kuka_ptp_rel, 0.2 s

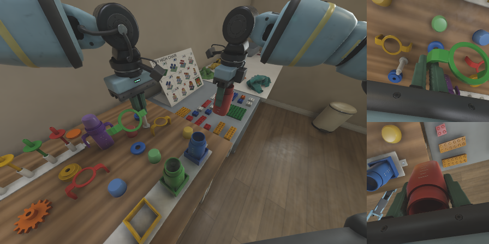R joints 140 33 -98 84 106 -96 6, 564 -194 1052, 1 -2 -100, 69 -72 2, 54. L joints 149 21 -107 88 -61 86 -73, 520 85 1055, 0 0 -100, -72 70 0, 7. Torso joints 382. Base. Head -7 43. Camera 206 -10 1290, 73 -9 -68, -12 -99 0

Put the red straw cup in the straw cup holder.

R: PTP_REL {A1 -0.02, A2 -0.10, A3 -0.02, A4 -0.13, A5 0.00, A6 -0.01, A7 -0.04}
R: GRIP(48.8)
L: PTP_REL {A1 -3.54, A2 1.15, A3 3.27, A4 0.42, A5 5.35, A6 -1.78, A7 0.93}
L: GRIP(0.0)
